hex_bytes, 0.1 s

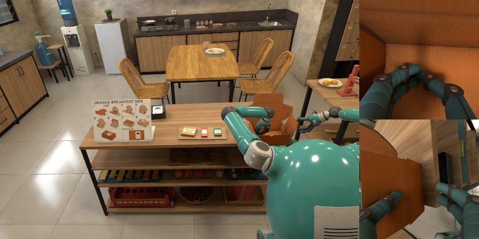R 734 925 1282, -66 66 36, 69 72 -4, 57, tips 0 -37 145, 12 36 147, -12 37 146. L 507 991 1312, 2 94 34, 100 0 -5, 0, tips 0 4 146, 12 -6 146, -12 -4 144. Base. Camera 1813, -3 54 84, 100 6 0

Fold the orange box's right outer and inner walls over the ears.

83A77685076E8567C5ABA8008917EA80078C7ED80078D7ED800800800800800800FFF800800800800800800800800800800800800
